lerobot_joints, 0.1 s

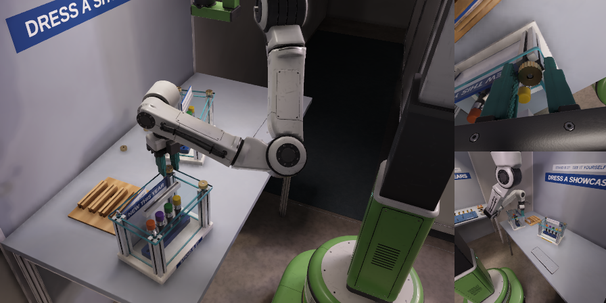R joints -124 43 93 121 -47 -109 -144, 541 251 183, 1 0 -100, -43 -90 0, 32. Torso joints 568. Base. Camera 37 965 906, 32 -72 -61, -91 -42 1
{"j1.pos": -124.1, "j2.pos": 43.5, "j3.pos": 92.7, "j4.pos": 120.5, "j5.pos": -47.3, "j6.pos": -109.4, "j7.pos": -144.1, "grip.pos": 34, "t1.pos": 568.2, "forward.pos": 0.0, "left.pos": 0.0, "turn_left.pos": 0.0}

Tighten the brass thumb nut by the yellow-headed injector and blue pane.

{"j1.pos": -124.1, "j2.pos": 43.5, "j3.pos": 92.7, "j4.pos": 120.5, "j5.pos": -47.3, "j6.pos": -109.3, "j7.pos": -143.9, "grip.pos": 0, "t1.pos": 568.2, "forward.pos": 0.1, "left.pos": 0.0, "turn_left.pos": 0.0}
